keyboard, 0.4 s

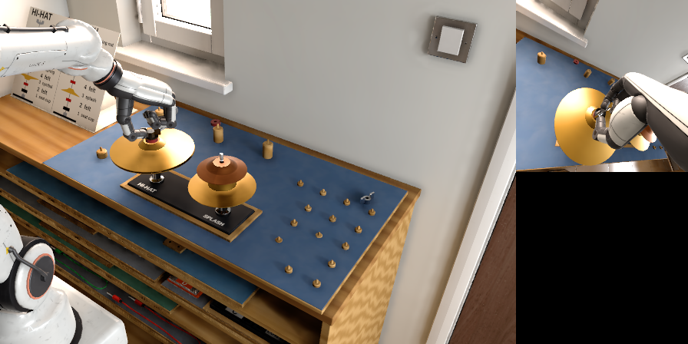R -239 596 985, 2 100 2, 81 -3 59, 7, tips 23 46 155, 26 86 157, 9 61 103, -14 57 92, -30 56 83. Base. Camera 752, 1 58 82, 100 -2 0

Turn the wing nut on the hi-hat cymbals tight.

> a1 s1 e25 x1
